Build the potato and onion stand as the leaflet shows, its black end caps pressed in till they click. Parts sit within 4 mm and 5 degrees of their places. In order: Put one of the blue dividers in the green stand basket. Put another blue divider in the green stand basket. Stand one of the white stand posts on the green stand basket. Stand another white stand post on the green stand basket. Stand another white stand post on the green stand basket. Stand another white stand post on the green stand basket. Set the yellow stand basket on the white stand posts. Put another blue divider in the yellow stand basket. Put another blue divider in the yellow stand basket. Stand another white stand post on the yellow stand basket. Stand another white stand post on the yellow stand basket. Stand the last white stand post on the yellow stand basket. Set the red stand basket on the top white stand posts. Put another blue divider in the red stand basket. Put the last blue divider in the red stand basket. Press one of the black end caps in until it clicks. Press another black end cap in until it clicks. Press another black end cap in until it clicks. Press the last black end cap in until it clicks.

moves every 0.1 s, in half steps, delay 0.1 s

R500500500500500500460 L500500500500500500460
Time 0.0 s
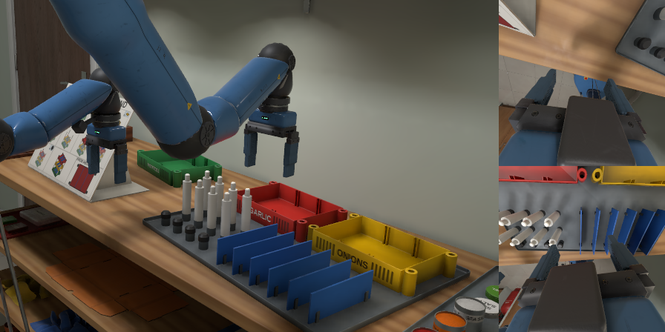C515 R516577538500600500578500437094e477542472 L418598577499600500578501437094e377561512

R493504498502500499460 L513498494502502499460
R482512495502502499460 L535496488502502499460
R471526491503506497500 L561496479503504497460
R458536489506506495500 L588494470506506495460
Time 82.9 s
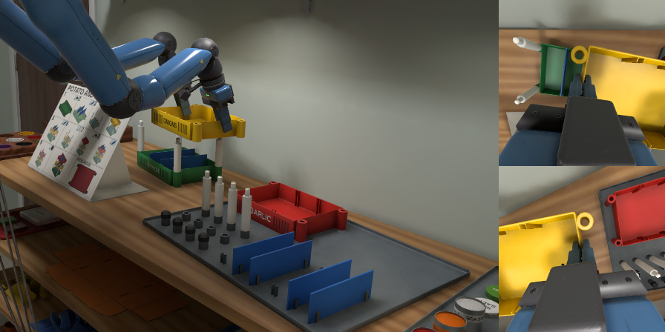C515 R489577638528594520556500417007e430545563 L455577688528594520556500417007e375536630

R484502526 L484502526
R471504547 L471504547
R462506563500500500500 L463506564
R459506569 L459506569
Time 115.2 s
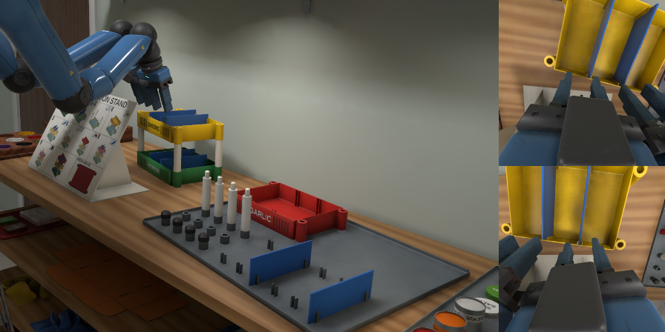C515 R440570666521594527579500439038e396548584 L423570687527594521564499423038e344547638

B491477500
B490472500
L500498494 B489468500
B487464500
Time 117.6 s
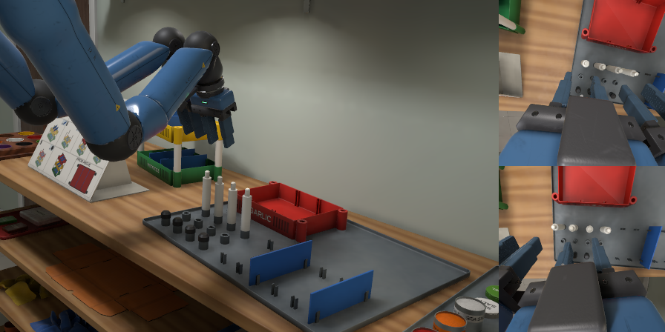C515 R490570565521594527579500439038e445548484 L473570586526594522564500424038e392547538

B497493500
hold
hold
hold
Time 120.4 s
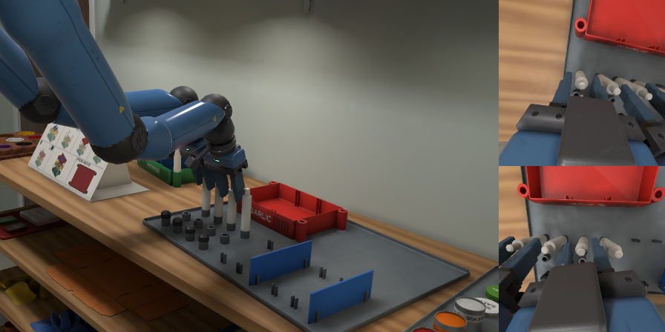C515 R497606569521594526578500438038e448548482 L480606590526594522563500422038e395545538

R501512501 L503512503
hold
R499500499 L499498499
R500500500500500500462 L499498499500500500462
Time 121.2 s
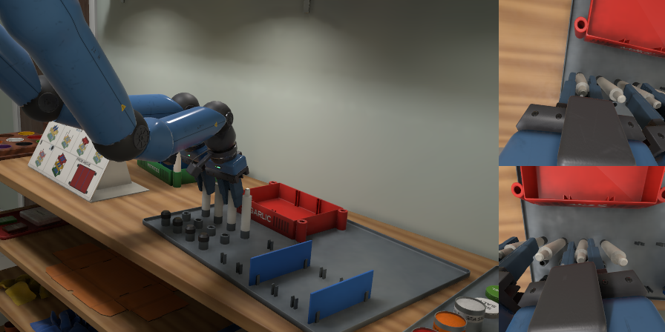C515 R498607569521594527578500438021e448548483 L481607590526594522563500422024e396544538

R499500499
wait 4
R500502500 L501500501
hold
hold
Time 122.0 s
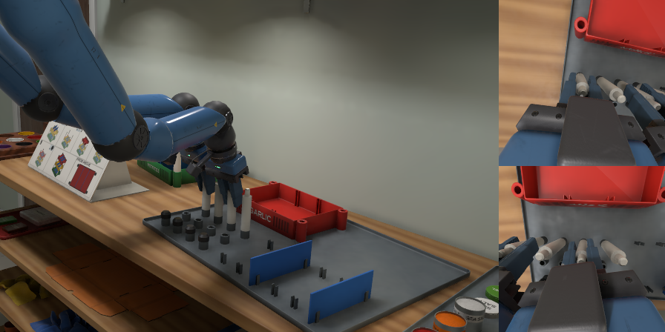C515 R498607569521594527578500438021e448548483 L481607590526594522563500422024e396544538

R500488500 L500488500
R500474500 L500472500
R500454500 L500454500
R500442500 L499442501
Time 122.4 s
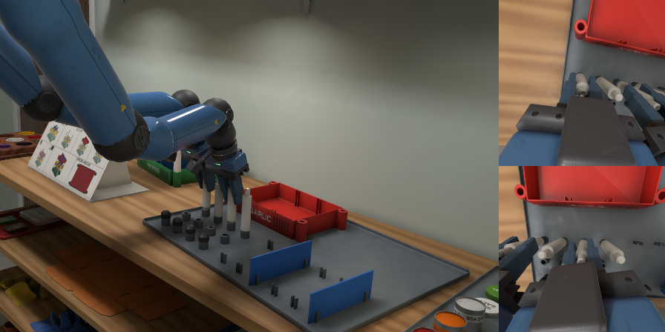C515 R498604569521594527578500438021e448548482 L481603590526594522563500422024e396544538

R507446501 L500448511
R518456501 L502458524
R531448502 L505448544
R541432504 L507430559500498500500
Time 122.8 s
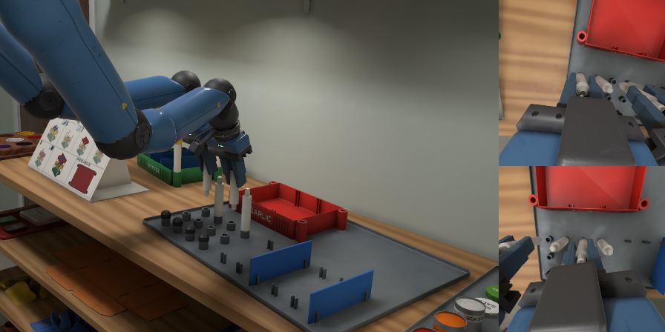C515 R500592569521594527578500438021e450546484 L481592594526594522563500422024e398541542

R547424504 L505422566
R547422504 L504422565
R545420502500498500500 L504422565500498500500
R542420502 L505420564
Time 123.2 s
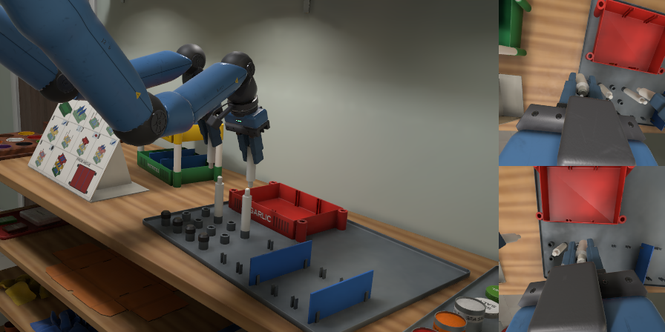C515 R511575570521594527578500438021e458538489 L482575609526594522564500423024e403530551

R544422501 L505420564
R542426502 L504424562500498500500
R534442502 L504440548
R523460502 L502460533
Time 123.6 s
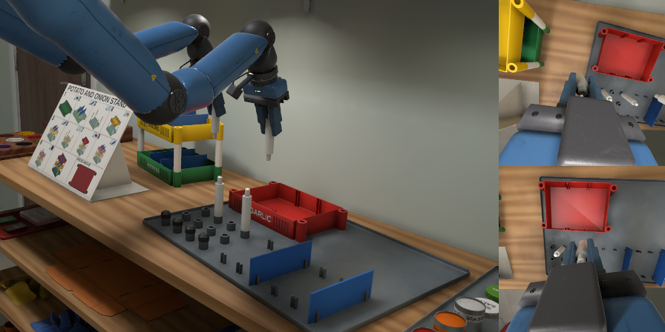C515 R520559571521594527579500438021e465530494 L483559622526594522565500424024e407516561

R511480500 L502480516
hold
hold
hold
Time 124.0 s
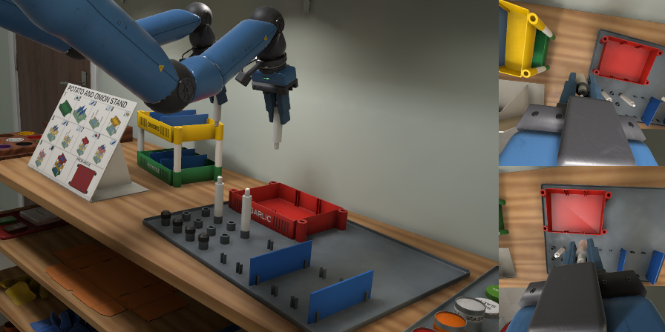C515 R522555571521594527579500438021e466528494 L484555625526594522565500424024e408513562

hold
B502504500
B505512500
B509521499
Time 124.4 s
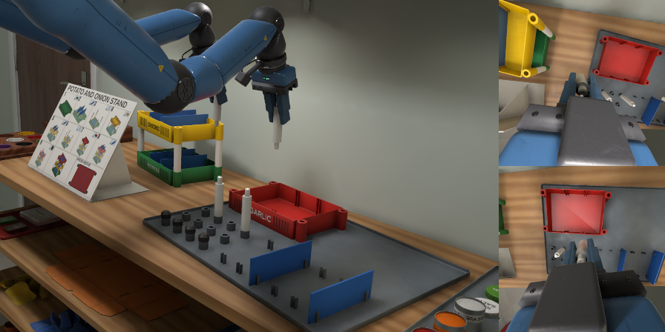C515 R522555571521594527579500438021e465528497 L484555626526594522565500424024e407513564

B513528499
B516536499
B518543499
B521549499
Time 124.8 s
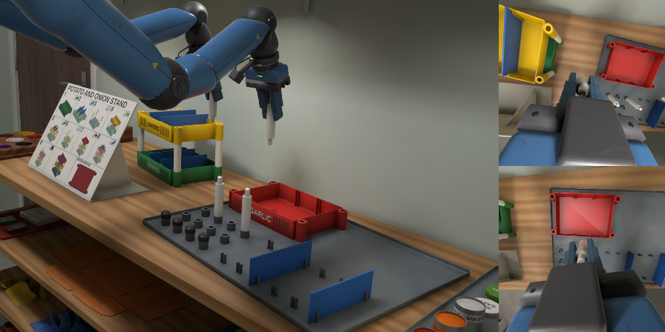C515 R517555585521594527579500438021e459528512 L478555640526594522565500424024e401513580

B523553498
B525557498
B526559498
B527561498
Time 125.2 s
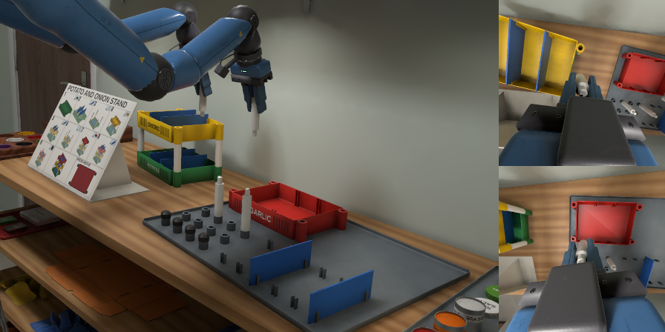C515 R507555609521594527578500438021e449528536 L469555664526594522565500424024e391513605

B527562498
B527562499
B526560499
B525556498
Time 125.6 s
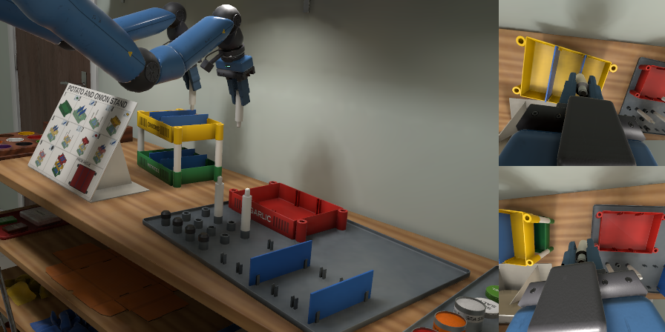C515 R496555637521594527578500437021e437528564 L458555692526594522564500423024e380513632

B523552498
B521547499
B518541499
B515535499
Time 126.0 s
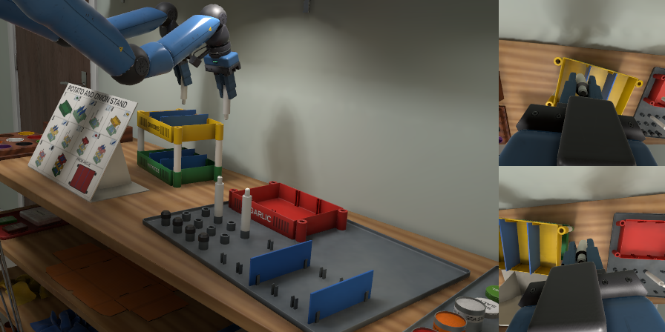C515 R487555659522594526578500437021e429528585 L450555714526594521564500423024e372513654

B512528499
B508519499
B504510500
hold
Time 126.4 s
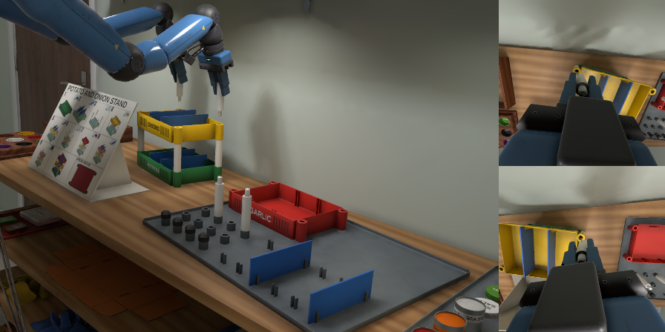C515 R483555670522594526578500437021e425528594 L446556725526594521564499423024e369513663

hold
hold
hold
R497500503500498500500
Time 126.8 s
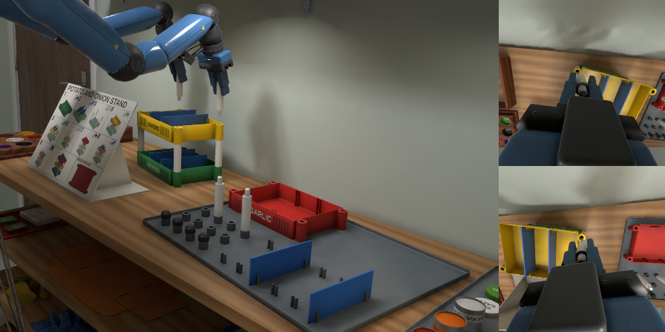C515 R484555668521594527578500437021e426528594 L446555724526594522564500423024e369513663

hold
hold
hold
hold
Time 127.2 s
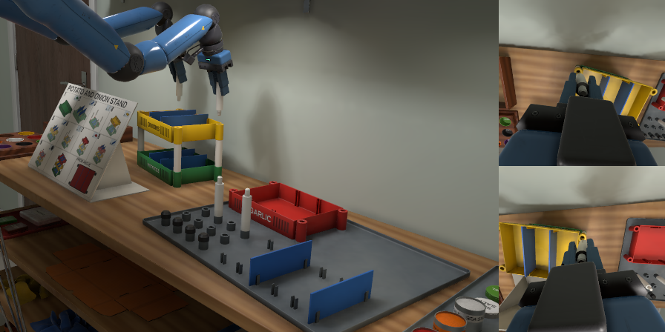C515 R483555670521594527578500438021e425528594 L446555725526594521564500423024e369513663

R501510501 L501510501
R502520510499500501500 L500522506
R500524514 L499526510499500499500
R502522513497500500500 L500524511
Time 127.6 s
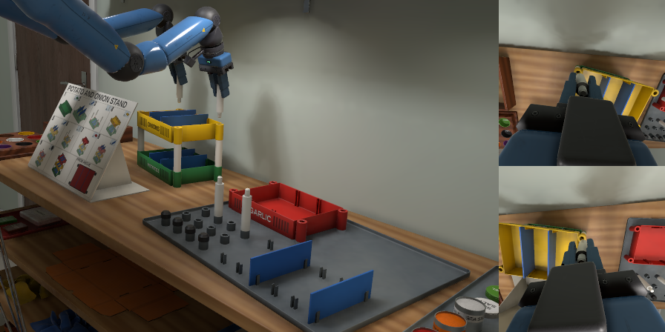C515 R484558670521594526578500438021e426527594 L446558725526594522564500423024e369513663

R502514507 L499514507
hold
hold
R498498496
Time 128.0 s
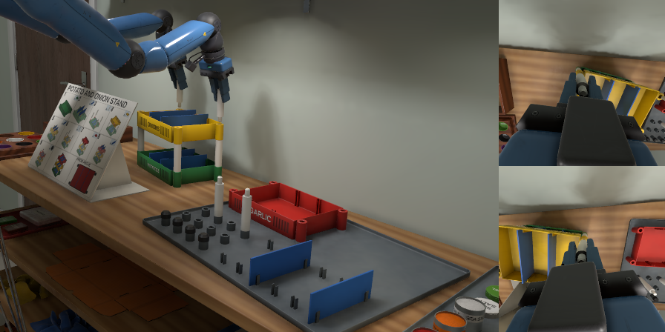C515 R484561672521595525578500438021e426526595 L446561727527594521564499423024e368512664

L500500497
hold
R499500501 L499502501
R497498503
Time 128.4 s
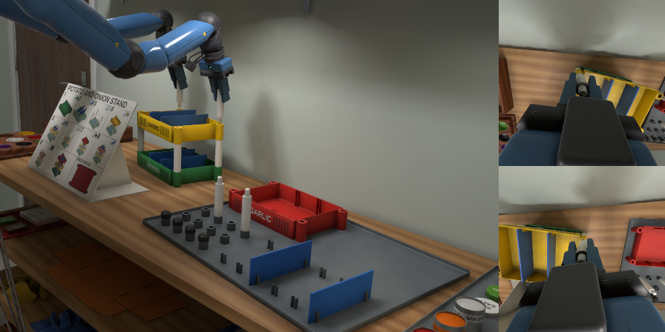C515 R484561671521595525578500438021e426526595 L446561726527594521564499423024e368512664

R499498501
hold
hold
hold
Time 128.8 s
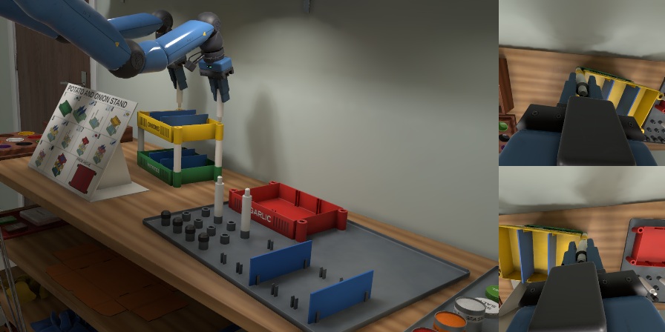C515 R484561672521595525578500438021e426526595 L446561726527594521564499423024e368512664

R500500500 L499500499
R500502500 L499502499
R499504499 L500504500
R499508499 L500506500
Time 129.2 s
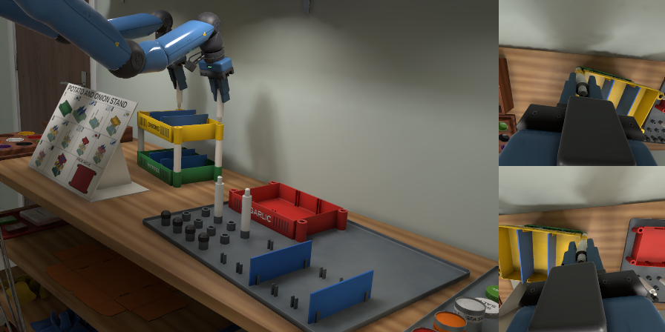C515 R484561672521595525578500438021e426526595 L446562726527594521564499423024e368513664

R500508500 L500508500
R501508499 L499510499
R500508497 L499508499
R499510499 L499508499
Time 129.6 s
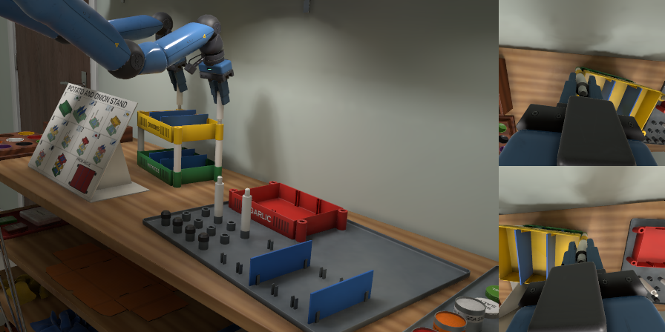C515 R484563672520595525578500438021e425527595 L446564726527594521564499423024e368513664

R499510499 L499508499
R499508499499500501500 L499508499
R499508499 L500508500
R500508500 L500508500
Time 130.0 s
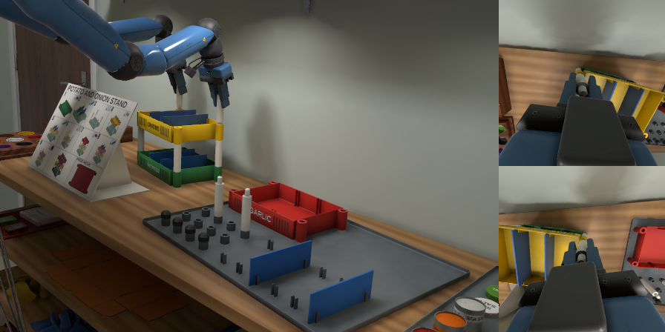C515 R484565672520595525578500438021e425527594 L446566726527594521564499423024e368513664

R500508500 L499506499
R499504499 L499504499
R499502499 L500502500
hold
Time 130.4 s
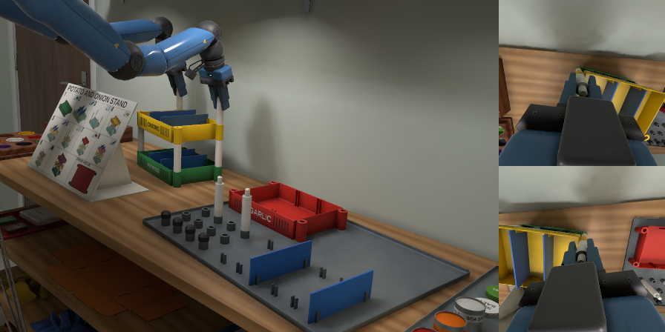C515 R484567672520595525578500438021e425527594 L446567726527594521563499423024e368513664

hold
hold
R500502500500500500517 L500504500500500500515
hold
hold
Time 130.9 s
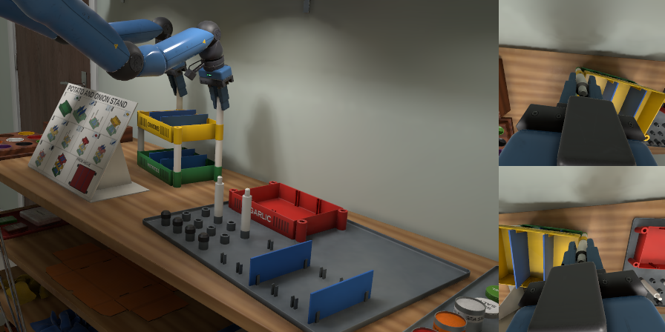C515 R484567672520595525578500438021e425528594 L446568726527594521563499423032e368513664

L500500500
hold
hold
R499486499 L500488500
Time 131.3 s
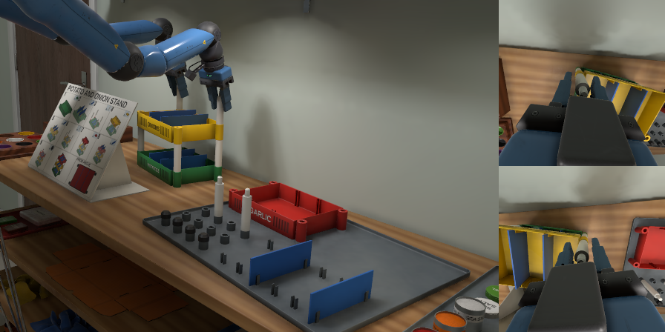C515 R484568672520595525578500438038e425528594 L446568726527594521563499423039e368513663

R499468499 L499468499
R500458500 L499456499
R500456500 L499456499
R499446499 L500446500
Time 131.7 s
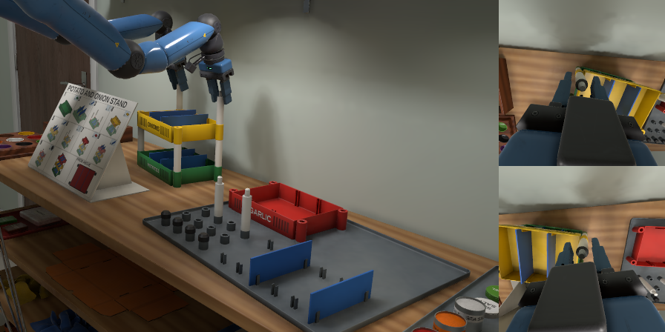C515 R484560672520595525578500438038e426526595 L446560726527594521564499423039e368513664

R496430499 L498430496
R484442496 L494440478
R464480491 L487478452
R446518488 L481518433
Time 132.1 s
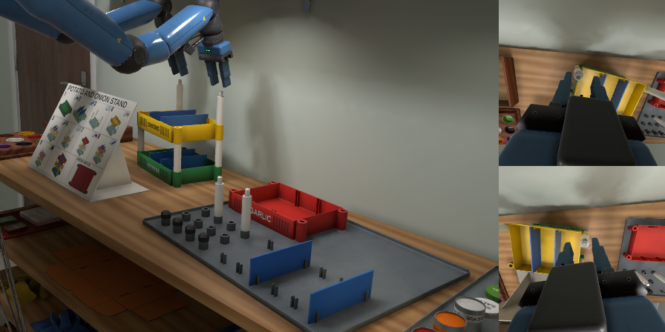C515 R480549671520595525578500438038e425525596 L445549721527594521564499423039e368516661

R437538488501500499500 L479542420
R436548487 L479552414
R433552487 L477554413
R434552485 L476554415501500501500
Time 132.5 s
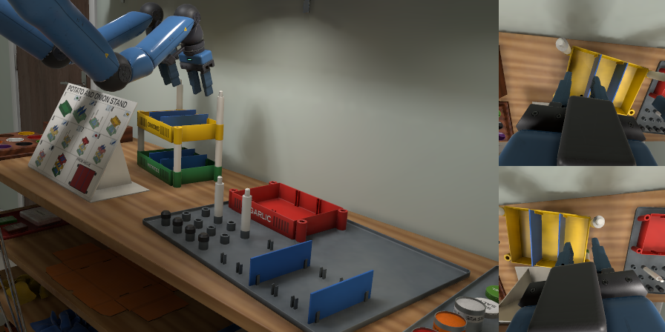C515 R466559668521594526578500438038e415537591 L440559703527594522564499423039e362534650

R434552485503500500500 L477554416
R443544488 L481546427
R457532490 L485532445
R474518495 L492518468
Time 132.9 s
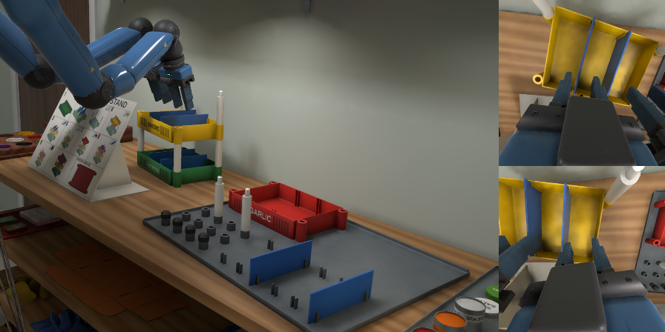C515 R453569665521594527578500437038e407546585 L435569688527594522564500423039e355545639

hold
hold
R501500501 L501502501
hold
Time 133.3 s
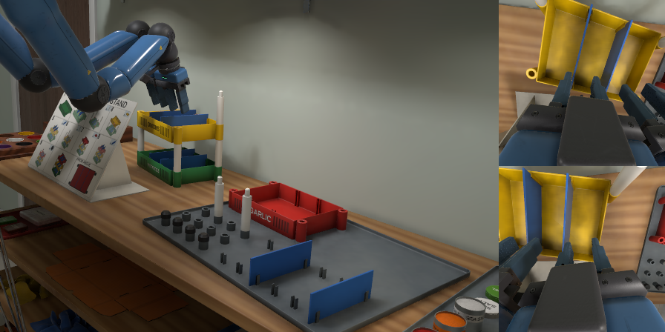C515 R452570665521594527578500438038e406547584 L435570686527594522564500423039e355545638

B500499500
B498496500
B496491500
L500498497 B493485500
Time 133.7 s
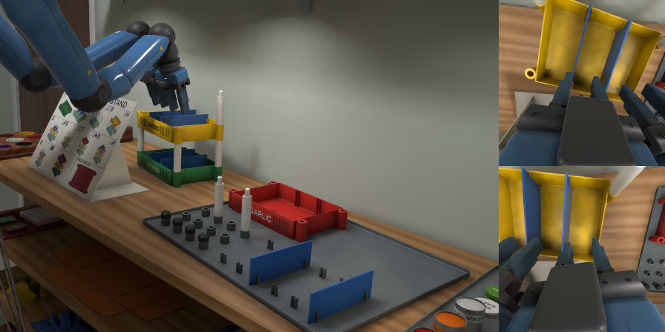C515 R453570664521594527578500438038e407547582 L436570685527594522564500423039e355545636

B491480500
B489475499
B488471499
B486467500
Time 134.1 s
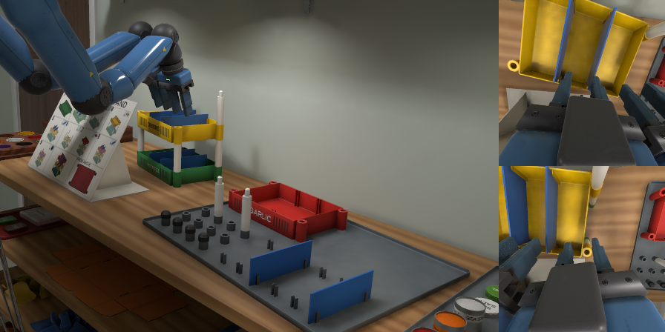C515 R458570652521594527578500437038e412547571 L440570673527594522564500423039e360545626

B485464500
B483461499
B481457499
B480454499
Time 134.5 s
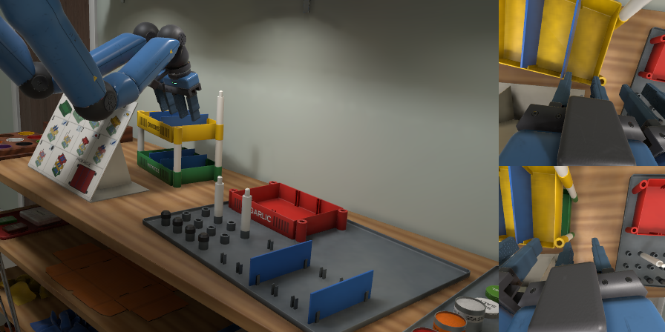C515 R465570635521594527578500437038e419547554 L448570656527594522563500423039e367545608

B480453499
B479451499
B478450499
B478449499
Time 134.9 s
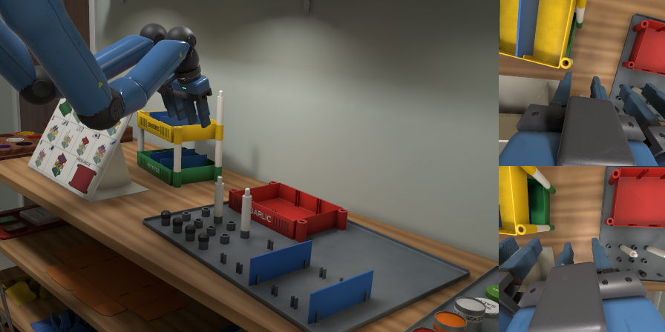C515 R474570612521594527578501437038e427547531 L457570633527594522563500423039e376545586

B478449499
B478450499
B479451499
B480452499
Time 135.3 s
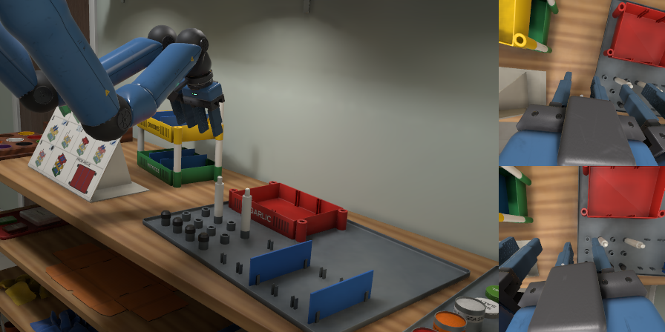C515 R483570589521594527577501437038e436547508 L466570610527594522563500422039e385545563

B480454499
B481456499
B482459499
B484463499
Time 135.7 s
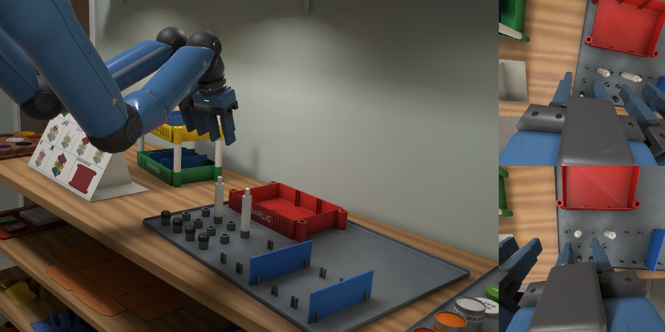C515 R491570568521594527577501437038e444547488 L474570589527594522563500422039e393545543

B485466499
B487470500
B489474500
B491479500
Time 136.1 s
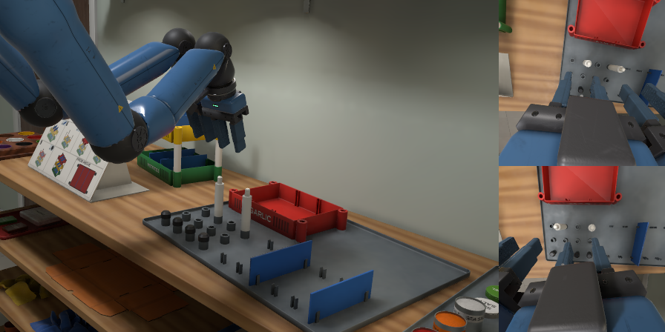C515 R497570554521594527577501436038e450547474 L480570575527594522563500422039e398545529

B493483500
B495489499
B497494499
hold
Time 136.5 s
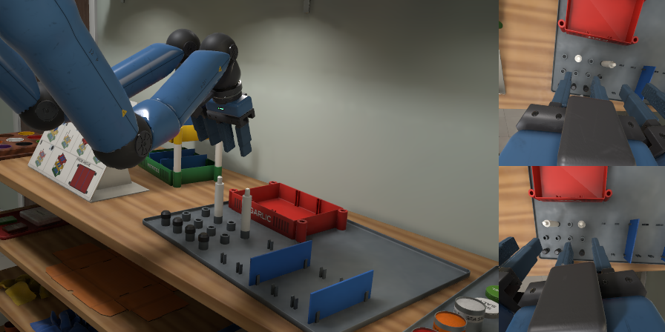C515 R499570548521594527577501436038e452547468 L482570569527594522562500422039e401545523

hold
hold
hold
hold
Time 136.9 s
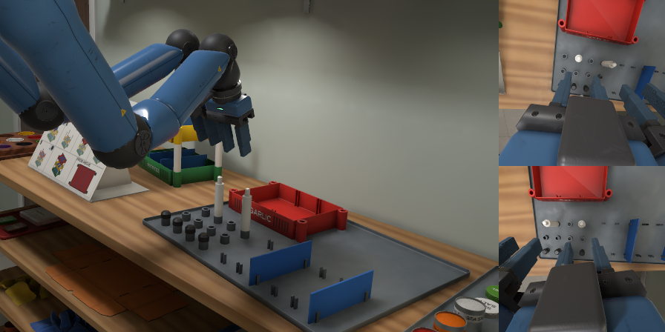C515 R499570549521594526577500436038e452547469 L482570570527594522563500422039e401545523

hold
hold
hold
hold
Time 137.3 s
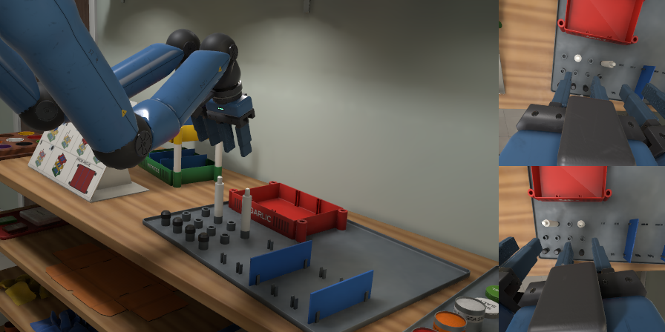C515 R499570548521594527577501436038e452547468 L482570570527594522562500422039e401545523

R503516506 L503516506
R506536511 L506536511
R511560518500498500500 L509560517500498500500
R512574522 L512574522
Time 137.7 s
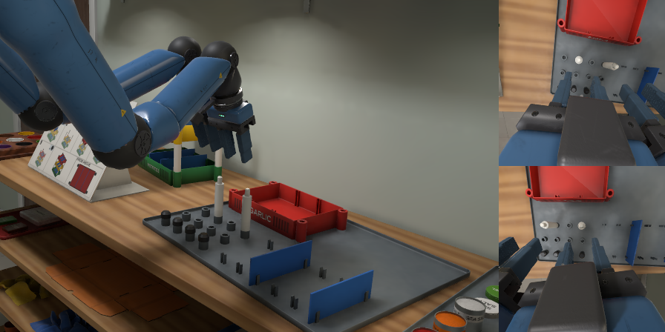C515 R500577551521594527577500437038e452547469 L483577572527594522563500422039e400546524

R512566519 L512566519
R509544514500498497500 L508544512
R503520506 L503520506
R499504499500500500500 L499504501
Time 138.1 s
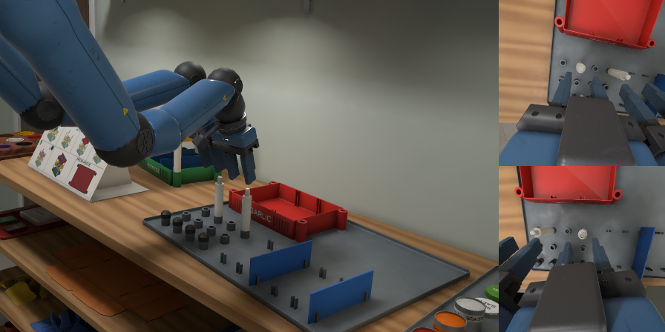C515 R502588554522594526578499438038e452546469 L485588575527594522563500422039e400545525

hold
hold
R500500500
hold
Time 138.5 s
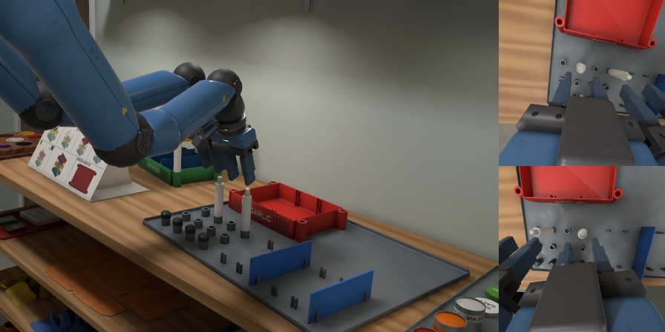C515 R502588554522594526578500437038e452546469 L485588575527594522563500422039e400545525

L501500501
R500500500 L503498500
hold
hold
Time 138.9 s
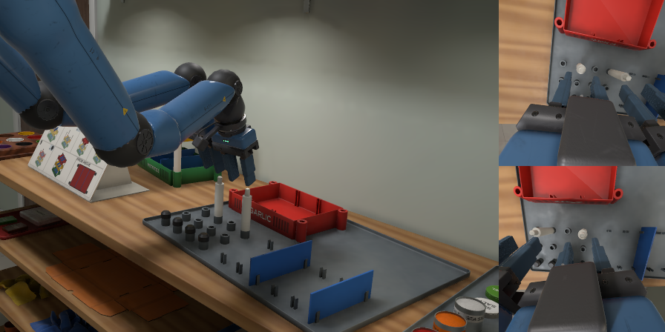C515 R502588554522594526578500437038e452546469 L485588575527594522563500422039e400545525

hold
R503510503 L501510501499498501500
R506522505 L502524504
R509540508 L506542508
R512554511 L512556511
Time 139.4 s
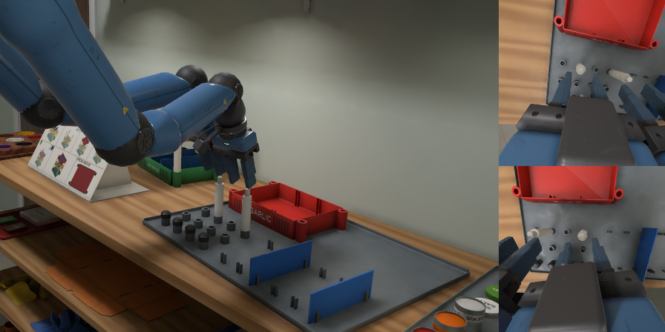C515 R503592555522594526578500437038e453545470 L486592576526594522564500423039e401544525

R513560512 L513560512
R512556514 L512558514
R509544511 L509544511
R506528505503500500500 L505528507
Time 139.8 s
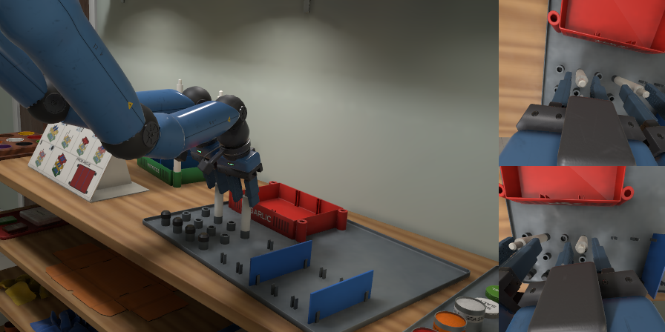C515 R506605558521594526578500437038e455542473 L489605579526594521564500423039e404541528

R503514500 L503512503
hold
hold
R499498499500500500462 L499500499500500500462
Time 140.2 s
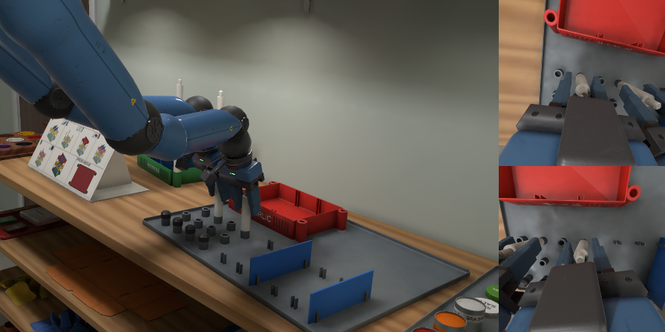C515 R507607558521594527578500437038e455542473 L489607579526594521564500423039e405540528

hold
hold
hold
hold
